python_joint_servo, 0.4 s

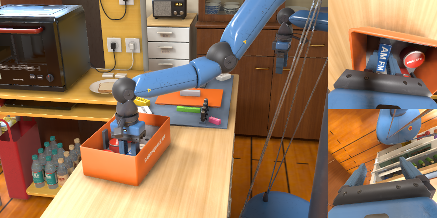R joints 1 -50 144 0 -94 -1, 145 -217 120, 0 0 -100, 0 100 0, 94. L joints 47 32 55 -1 -87 -134, 445 617 56, -1 1 -100, 100 6 -1, 27. Torso joints 794. Base. Camera -119 1525 707, 40 -82 -42, -90 -43 -3
right.servo_j([0.015, -0.876, 2.520, -0.004, -1.644, -0.015])
right.gripper.move(0.094)
left.servo_j([0.825, 0.565, 0.959, -0.017, -1.519, -2.340])
left.gripper.move(0.027)
torso.move(0.794)
base.move(0.000, 0.000, 0.000)

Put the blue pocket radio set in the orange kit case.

right.servo_j([0.011, -0.875, 2.520, -0.005, -1.645, -0.012])
left.servo_j([0.825, 0.573, 0.916, -0.017, -1.483, -2.339])
left.gripper.move(0.018)
